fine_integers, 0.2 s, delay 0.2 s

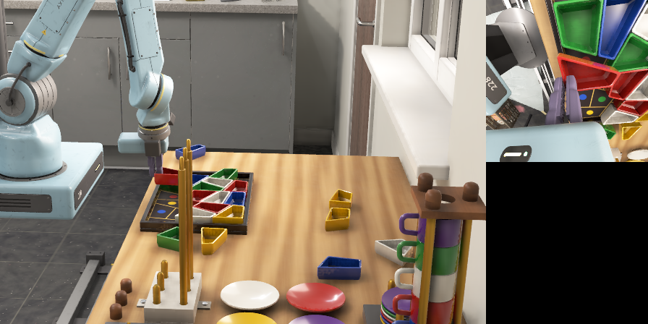R 360 -45 72, 1 19 -98, 100 1 2, 4. Base. Camera 633 -1724 678, -5 94 -33, 100 5 1
36032,-4468,7182,-21127,-21446,-2167,380,0,0,0

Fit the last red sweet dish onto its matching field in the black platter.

36015,-4445,6960,-21111,-21497,-2292,0,-1,2,1
